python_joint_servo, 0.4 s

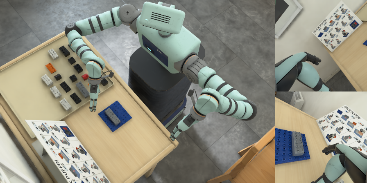R joints 79 48 -53 115 84 -88 73, 510 -26 922, -1 6 -100, 82 57 3, 81, tips 13 -15 100, 17 93 101, 3 97 100. L joints 4 100 54 113 138 -117 71, 399 395 1148, 0 0 -100, -100 0 0, 81, tips 13 10 103, 18 -89 104, 3 -90 105. Torso joints 170. Base. Camera 876 514 2324, -36 -28 -89, -72 69 7
right.servo_j([1.375, 0.833, -0.923, 2.013, 1.467, -1.543, 1.281])
right.gripper.move(0.081)
right.move_thumb(0.013, -0.015, 0.100)
right.move_index(0.017, 0.093, 0.101)
right.move_middle(0.003, 0.097, 0.100)
left.servo_j([0.073, 1.749, 0.951, 1.968, 2.412, -2.042, 1.239])
left.gripper.move(0.081)
left.move_thumb(0.013, 0.010, 0.103)
left.move_index(0.018, -0.089, 0.104)
left.move_middle(0.003, -0.090, 0.105)
torso.move(0.170)
base.move(0.000, 0.000, 0.000)

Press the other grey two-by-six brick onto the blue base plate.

right.servo_j([1.274, 0.934, -0.802, 1.979, 1.674, -1.429, 0.744])
right.move_thumb(0.013, -0.020, 0.097)
right.move_index(0.018, 0.100, 0.098)
right.move_middle(0.003, 0.099, 0.099)
left.servo_j([0.073, 1.749, 0.951, 1.967, 2.413, -2.044, 1.239])
